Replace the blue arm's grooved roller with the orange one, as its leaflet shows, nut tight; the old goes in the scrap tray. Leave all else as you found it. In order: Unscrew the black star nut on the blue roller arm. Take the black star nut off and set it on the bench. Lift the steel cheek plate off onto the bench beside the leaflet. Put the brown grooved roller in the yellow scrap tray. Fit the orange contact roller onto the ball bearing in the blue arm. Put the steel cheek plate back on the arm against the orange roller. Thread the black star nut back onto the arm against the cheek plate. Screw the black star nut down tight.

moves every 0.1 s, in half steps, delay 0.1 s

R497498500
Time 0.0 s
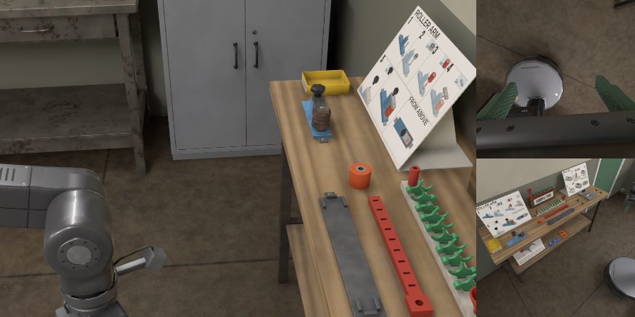C534 R453673384500600500558500419110e367580383

R497494500
R499480502e500482500
R500464500e500464500
R498452499e500456500
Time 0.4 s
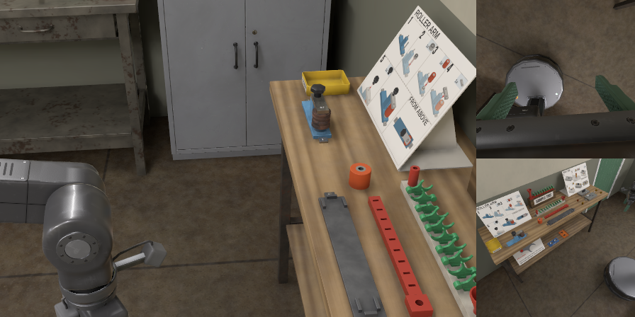C534 R453669384500600500558500419110e367578383

R497450500e497458500
R499454502e497460500
R499462502e500462500
R497472500e504462501
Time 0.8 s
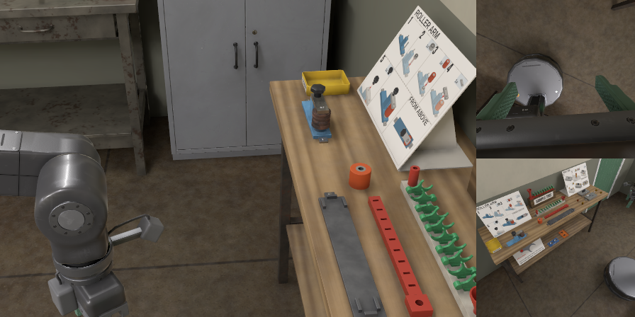C534 R453659384500600500558500419110e367569383

Re504476501
hold
hold
hold
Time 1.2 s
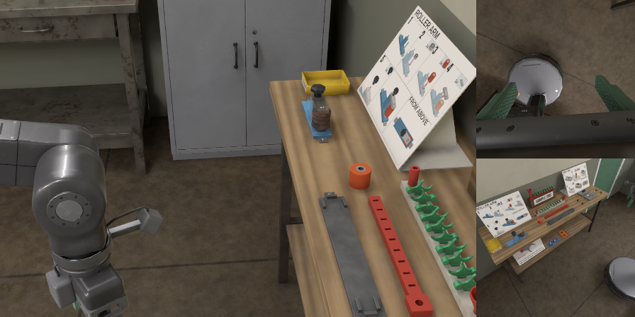C534 R453657384500600500558500419110e367564383

hold
hold
B503501500
B509502500
B515504500
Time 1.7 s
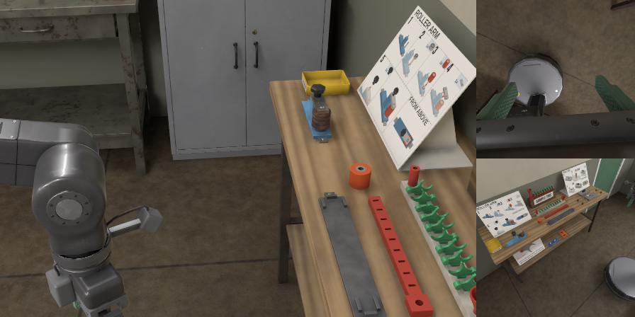C534 R454657385500600500558500419110e367564383

B520506500
B526508500
B531509501
B536510501
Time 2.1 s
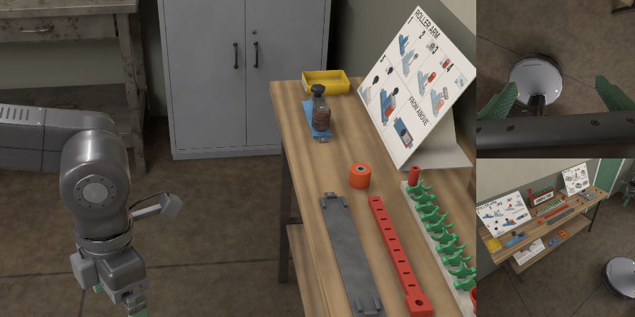C534 R460657393500600500558500419110e373564390

B541511500
B545512500
B549514500
B553515501
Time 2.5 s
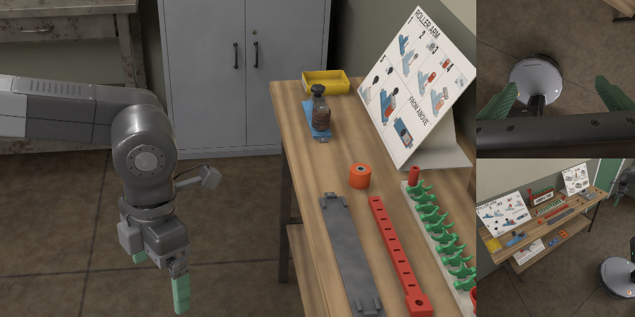C534 R472657408500600500558500419110e385564405

B557516501
B560517501
B563518500
B565518500
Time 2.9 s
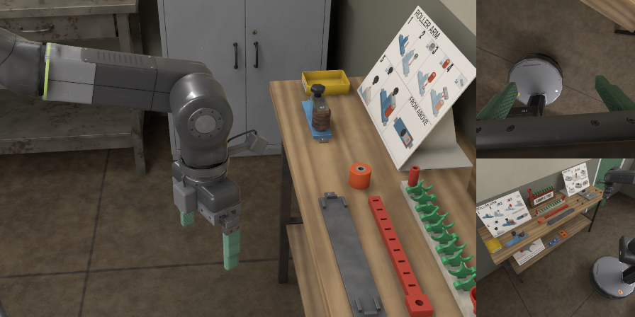C534 R489657430500600500559500419110e401564425

B567518501
B568519501
B569519501
B569519501
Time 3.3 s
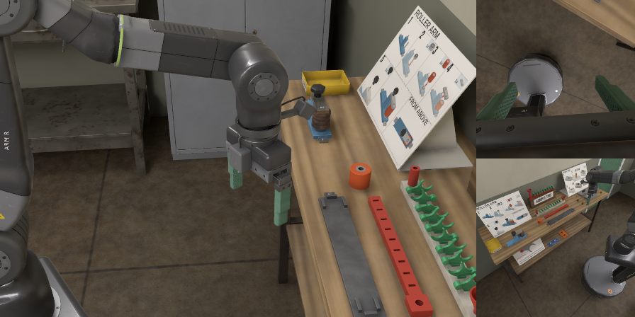C534 R508657454500600500559500419110e420564449

B569520500
B569520500
B568519501
B566518501
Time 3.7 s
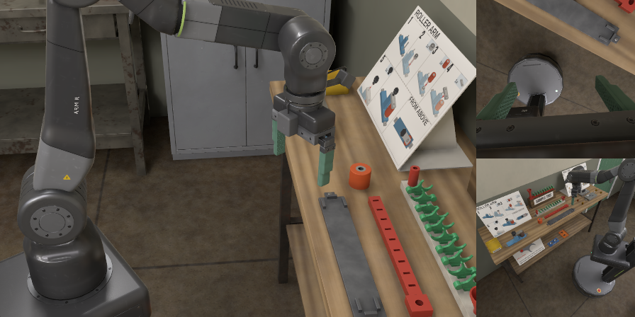C534 R528657480500600500559500419110e440564474

B563518500
B561517500
B559516501
B556515501
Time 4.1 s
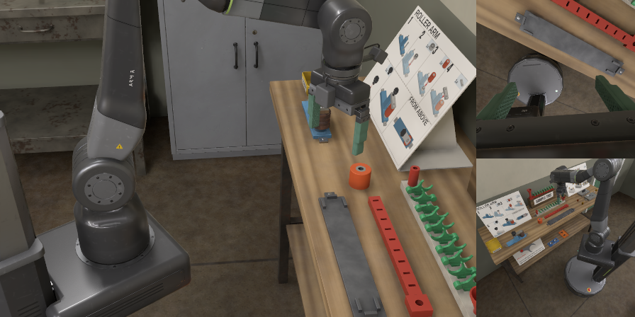C534 R546657503500600500559500419110e458564498

B551515501
B547514500
B543512500
B539510500
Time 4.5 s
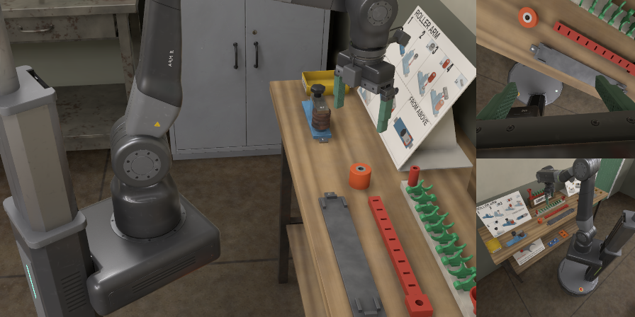C534 R560657521500600500559500419110e473564517

B534509501
B529508501
B523507500
B517505500
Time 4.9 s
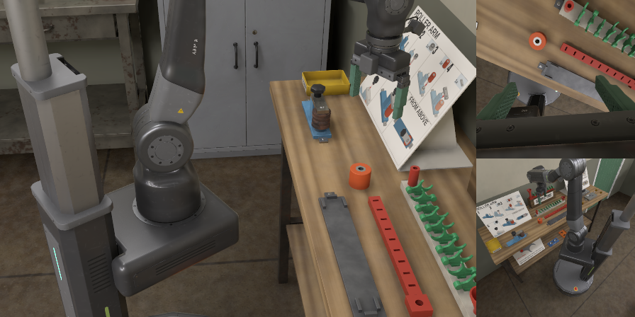C534 R570657533500600500559500419110e483564530

B512503500
B506502500
hold
hold
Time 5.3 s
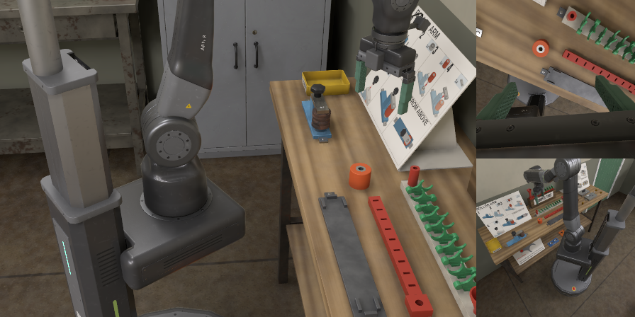C534 R573657537500600500559500419110e486564534

hold
hold
hold
hold
R496500520500520500500
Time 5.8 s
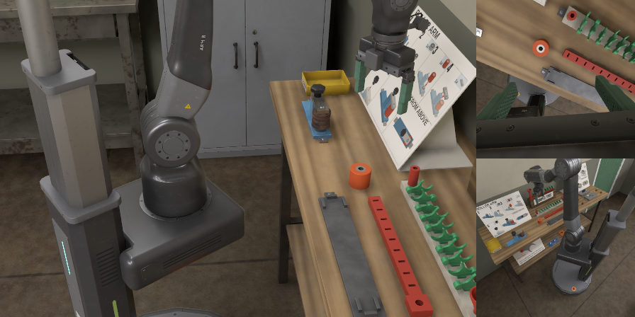C534 R573657537500600500559500419110e486564534

R494502544500544500500
R491502572500568500500
R490502592500588500500
R487504602500598500500
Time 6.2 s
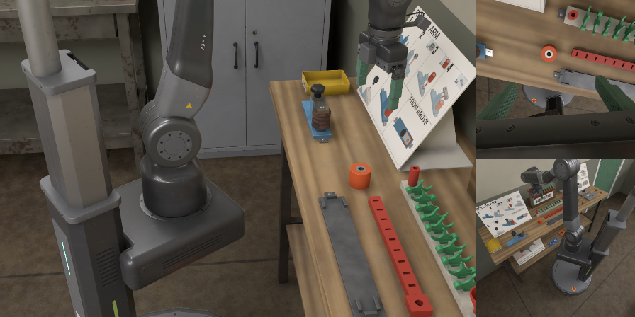C534 R572657546500600500531500405110e486564536

R487504605500604500500
R488504606500606500500
R488504606501604498500
R488504606501604498500
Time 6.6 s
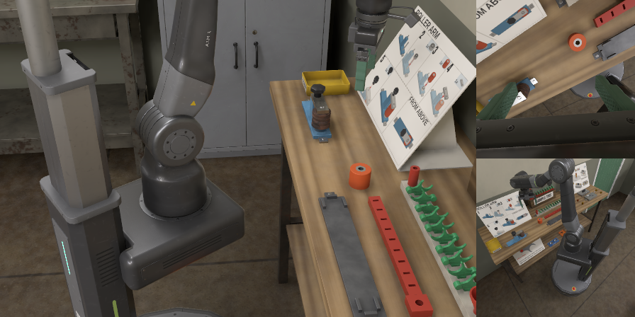C534 R569658569500600499455499411110e488565543

R488504606501604498500
R488510606501604498500
R488514603503604500500
R489518599503600500500
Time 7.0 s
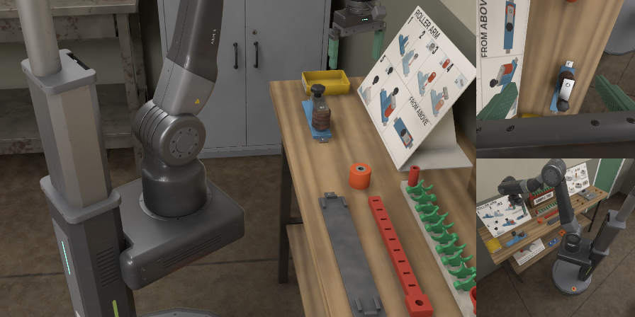C534 R567660593500600499405500470110e491568553

R490520589500590500500
R491516566500566500500
R495512540501542498500
R497504516503522500500
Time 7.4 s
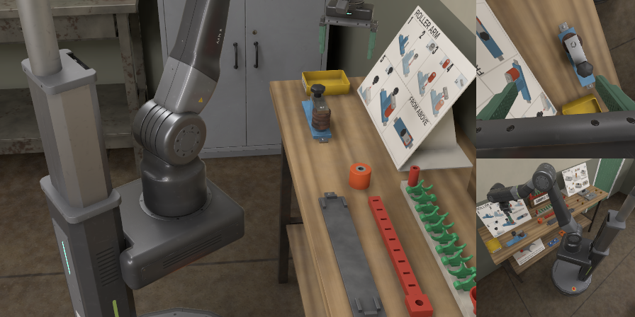C534 R565664612500600499406500534110e495572563

R499500504
hold
hold
hold
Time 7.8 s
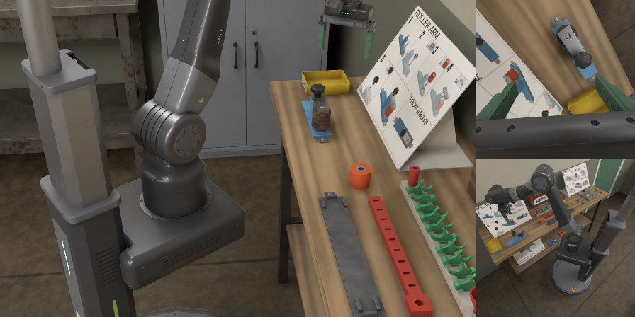C534 R565665615499600500410499543110e495573565

hold
R498498496
R498496496
hold
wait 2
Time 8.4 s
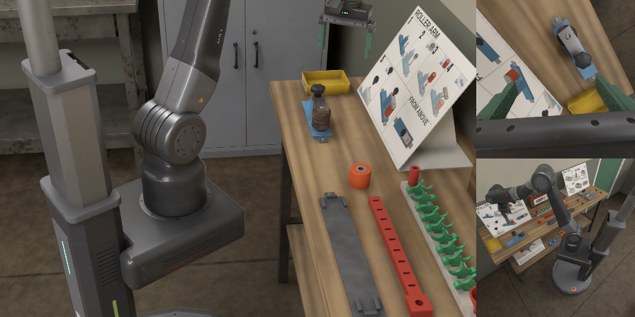C534 R565665615500600500410499543110e495573564

R487516502498500499460
R475536510498500499460
R464556517500500500460
R459568520
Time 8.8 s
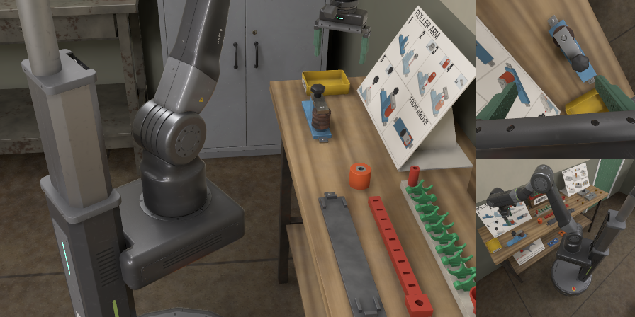C534 R562670616500600499410500543110e494573566

R455572522
R456572520500500500463
R466570515
R479566509
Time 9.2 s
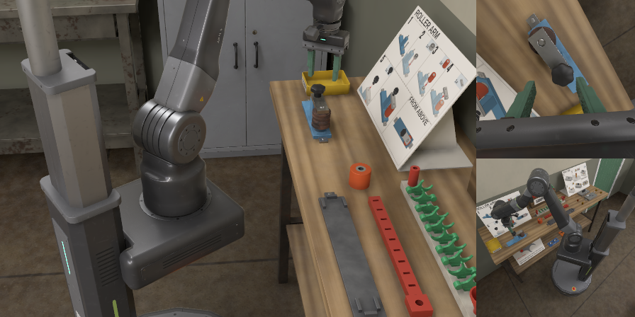C534 R553687621500600499410500543056e494575571

R490552502
R496538499
R498518499
hold
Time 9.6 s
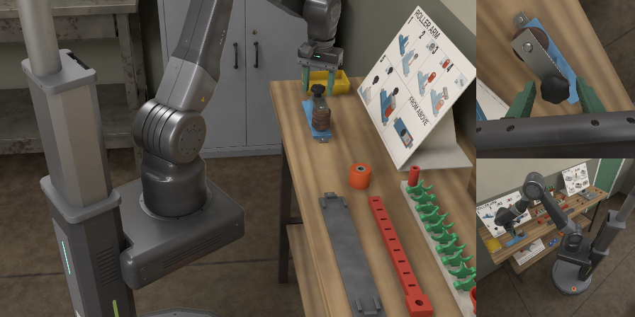C534 R551698622500600499410500543056e496579577

hold
R500498497501500498460
R500500497501500498460
R498498499500500500460
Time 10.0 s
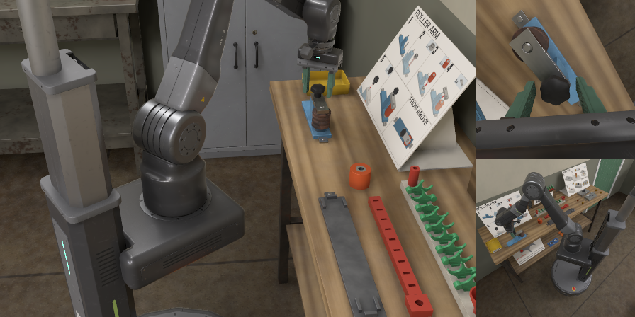C534 R551698622500600500410500543056e497579577

R498498499500500500460
R498498499500498500490
R498498499500498500490
R498498499500500500490
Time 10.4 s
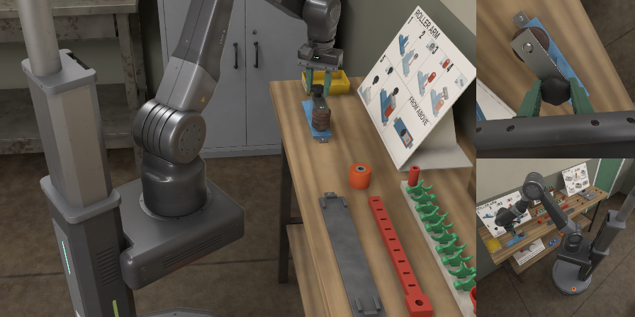C534 R551698622500600500410500543036e497579577

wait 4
R498498499500464500500
R498498499500426500500
R498498499502406501500
R498498499502398501500
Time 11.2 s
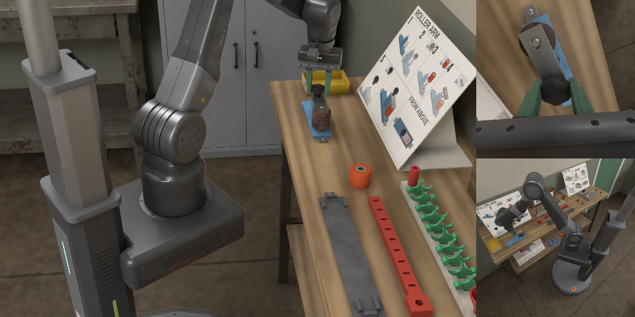C534 R551698622500600500401500516036e497579577

R498498499500396500500
R497498500500396500500
R496498499500396503500
R496498499499394502500
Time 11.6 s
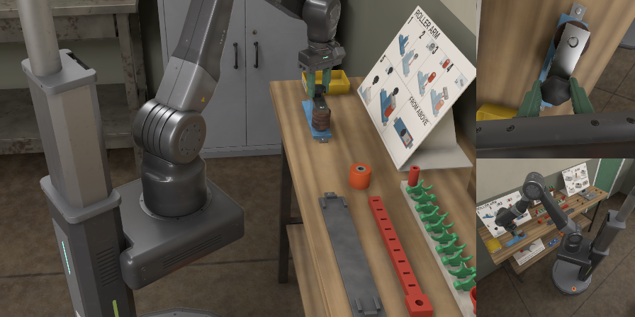C534 R551698622501600500419501441036e497579577

R497498497499394502500
R497498497499396502500
R497498497499396502500
R497498497499396502500
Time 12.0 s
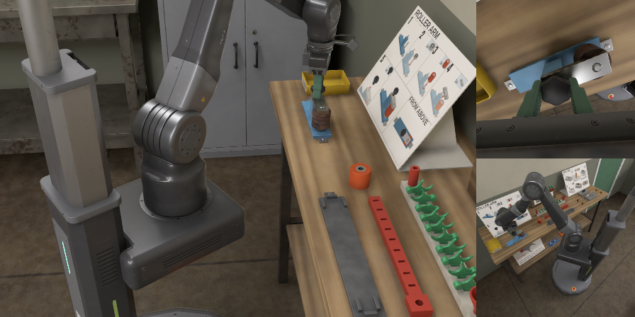C534 R551698622501600500487500401036e497579577

R497498497499396502500
R497498497499396502500
R497498497499394502500
R497498497499394502500
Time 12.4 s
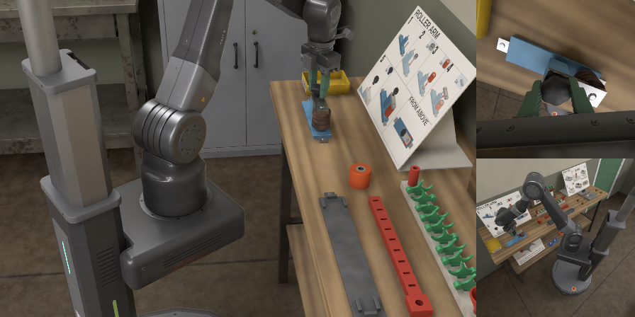C534 R551698622500600501562500422036e497579577

R497498497500396500500
R497498497500396500500
R497498497500396500500
R497498497500396500500
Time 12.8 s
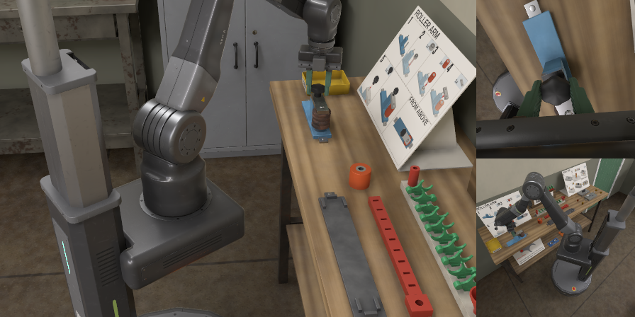C534 R551698622500600500600500491036e497579577

R497498497500396500500
R497498497500394500500
R497498497500394500500
R497498497500396500500
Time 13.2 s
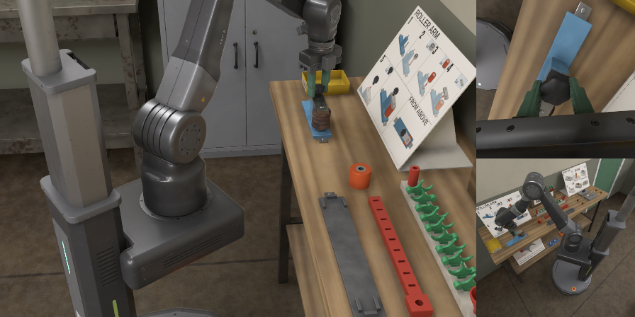C534 R551698622500600500575500566036e497579577

R497498497500396500500
R497498497500398500500
R498498499500410500500
R498498499500428500511
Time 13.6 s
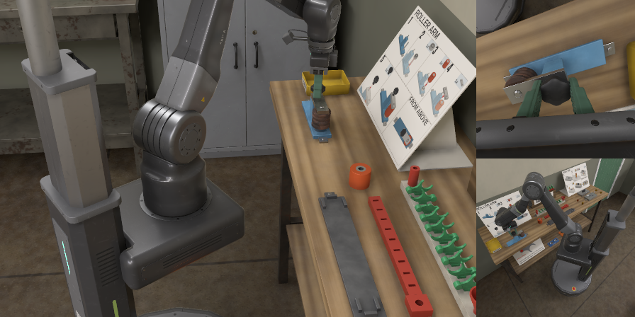C534 R551698622500600500506500600036e497579577

R498498499500458500500
hold
hold
hold
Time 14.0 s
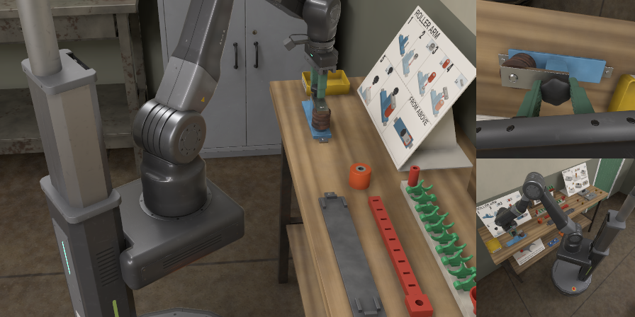C534 R551698622500600500471500596040e497579577

hold
R500498497
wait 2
R498498499500538500500
R498500499500578500500
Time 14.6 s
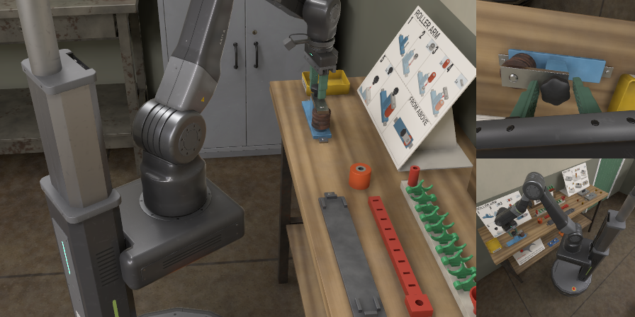C534 R551697622500600500476500597047e497579577

R498500499500598500500
R500498497500606500500
R500498497500608500500
R498498499500608500500
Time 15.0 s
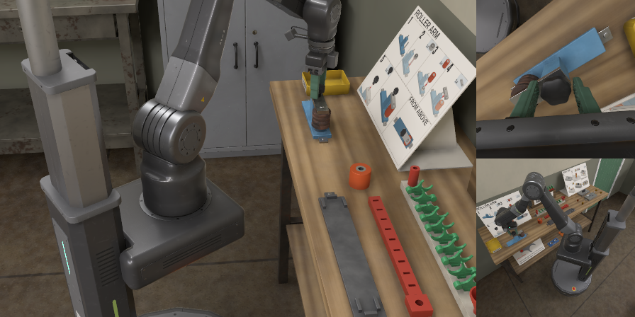C534 R551697622500600500549500587047e497579577

R498500499500608500500
R498500499500608500500
R500498497500608500500
R500498497500608500500
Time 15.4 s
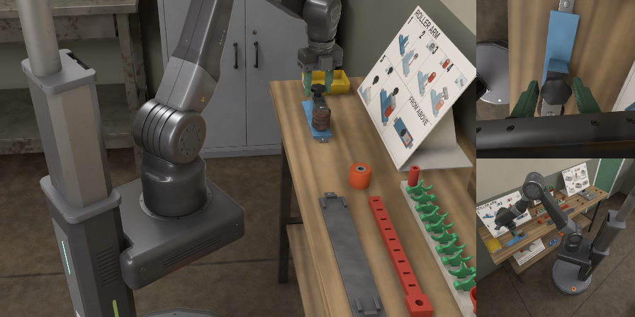C534 R551698622500600500598500522047e497579577

R500498497500610500500
R498500499500610500500
R498500499500608500500
R498498499500608500500
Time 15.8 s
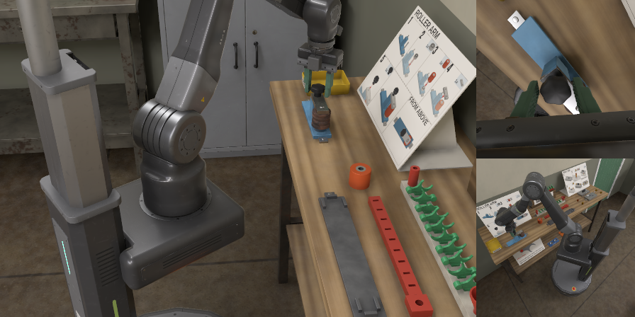C534 R551698622500600500581500442047e497579577

R498498499500608500500
R498498499500608500500
R500500497500608500500
R500500497500610500500
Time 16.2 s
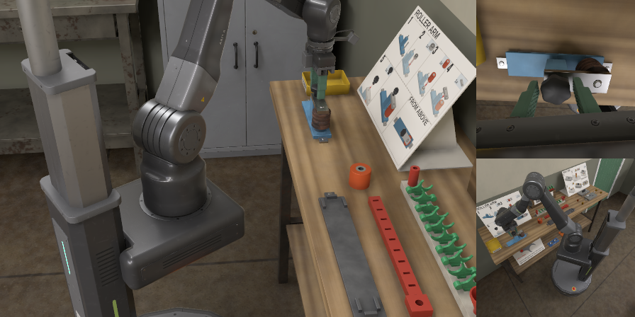C534 R551698622500600500512500401047e497579577

R498500499500610500500
R498498499500608500500
R498498499500608500500
R500498497500608500500
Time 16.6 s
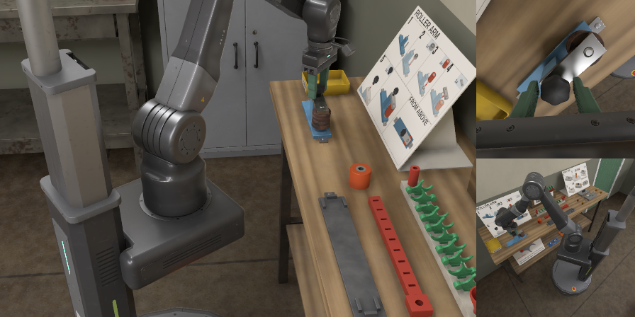C534 R551698622500600500434500425047e497579577

R500498497500608500500
R498498499500606500460
R498500499500594500460
R498500499500574500460
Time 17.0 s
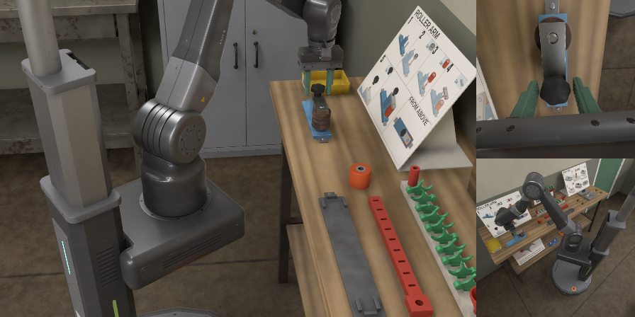C534 R551698622500600500400500497047e497579577

R500498497498542499500
R497498497500514500490
R497498497500502500490
R497498497500500500490
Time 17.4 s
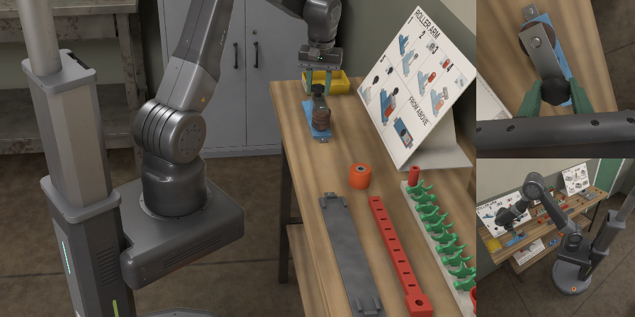C534 R551698622500600500403500524037e497579577

hold
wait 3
R497498497500462500500
R497498497500424500500
R497498497500404500500
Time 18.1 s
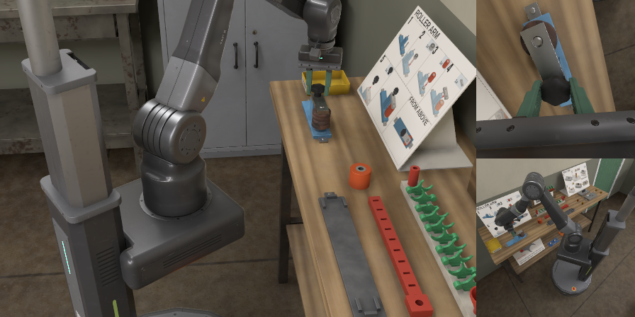C534 R551698622500600500401500513037e497579577

R497498497500396500500
R497498497500394500500
R497498497500394500500
R497498497500392500500
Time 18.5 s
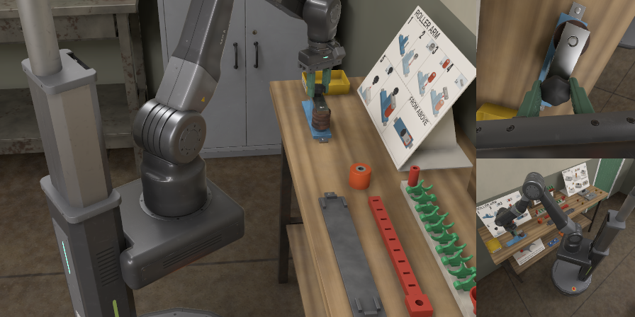C534 R551698622500600500419500441037e497579577

R497498497502392501500
R497498497502394501500
R497498497500394500500
R497498497500392500500
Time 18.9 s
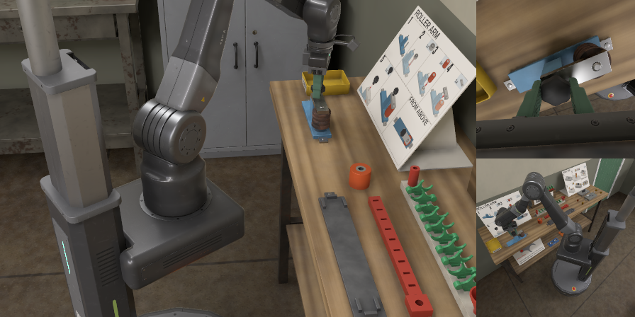C534 R551698622500600500486500401037e497579577

R497498497502392501500
R497498497502392501500
R497498497500392500500
R497498497500394500500
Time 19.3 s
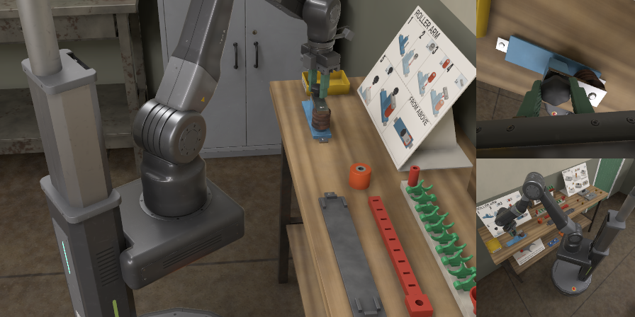C534 R551698622500600500562500422037e497579577

R497498497502394501500
R497498497499392502500
R497498497499392502500
R497498497500394503500
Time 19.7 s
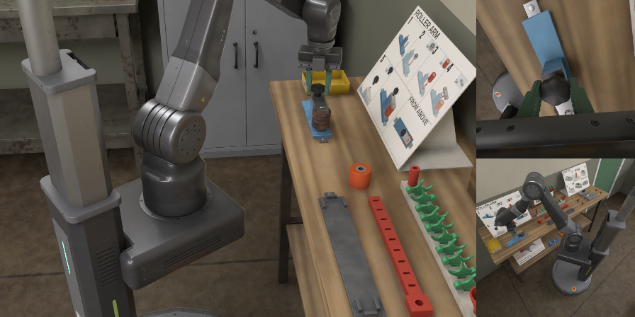C534 R551698622500600500600500491037e497579577

R497498497500394503500
R497498497499392502500
R497498497499394502500
R497498497499394502500
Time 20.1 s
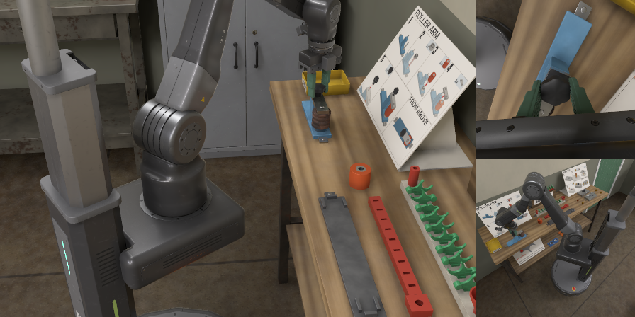C534 R551698622501600500575500566037e496579577

R497498497499394502500
R497498497499394502500
R497498497499396502500
R497498497499410502500
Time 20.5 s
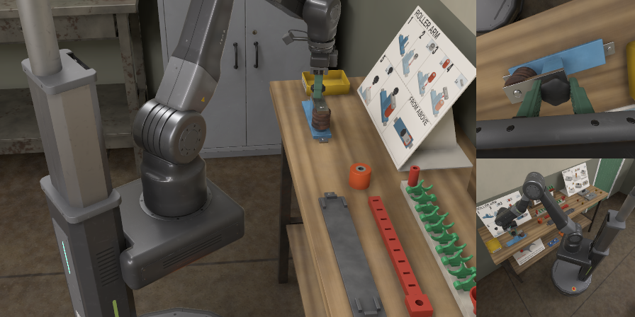C534 R551698622500600500505500600037e497579577

R497498497499428502511
R497498497499458502500
R497498497499484502500
hold
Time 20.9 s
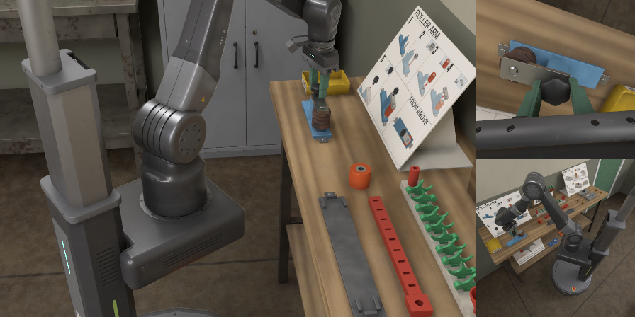C534 R551698622500600500454500589037e497579577

hold
hold
hold
hold
R500498497500538500500
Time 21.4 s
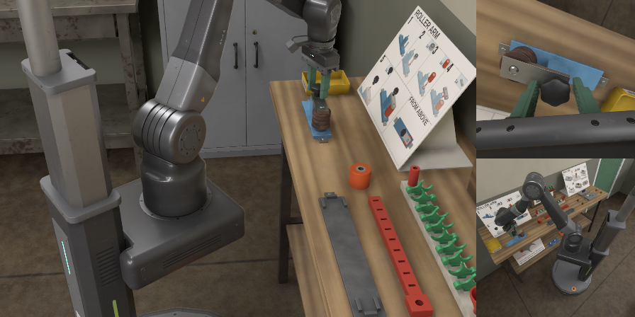C534 R551698622499600500452500588048e497579577

R498498499500574500500
R498498499498592499500
R498498499498600499500
R498498499501602498500
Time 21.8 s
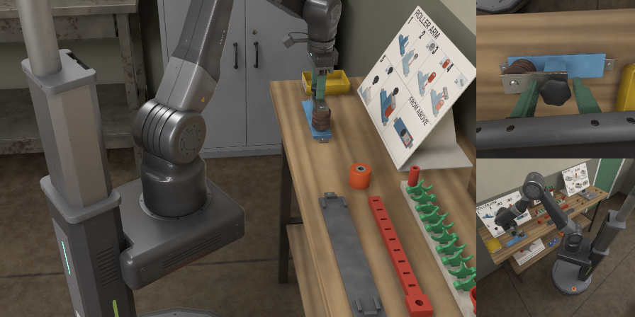C534 R551697622500600500497500600048e497579577

R500498497501602498500
R500498497500602500500
R498500499500604500500
R498500499500604500500
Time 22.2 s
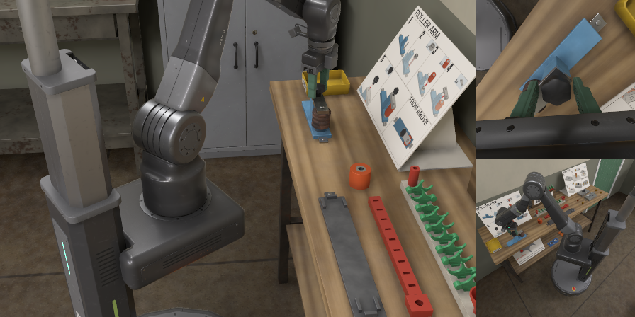C534 R551697622500600500569500573048e496579577

R498498499500602500500
R500498497500602500500
R500498497500602500500
R498498499500604500500
